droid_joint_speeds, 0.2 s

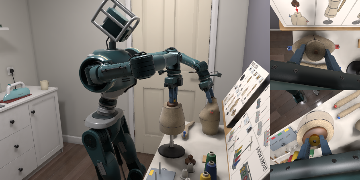R joints 104 27 -93 110 -77 89 -84, 384 -57 1092, -1 -1 -100, 23 97 -1, 27. L joints 98 52 -106 96 -98 63 36, 556 260 1014, 35 -6 -94, -19 -98 -1, 55. Torso joints 462. Base. Camera 607 -1141 1437, -36 90 -26, 93 36 -2

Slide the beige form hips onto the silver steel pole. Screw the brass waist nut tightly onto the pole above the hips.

[0.12, 0.00, -0.14, 0.00, 0.09, -0.11, 2.12, 0.81, 0.00, 0.00, 0.00, 0.00, 0.00, 0.00, 0.00, 0.63, 0.001, 0.000, 0.000, 0.00]
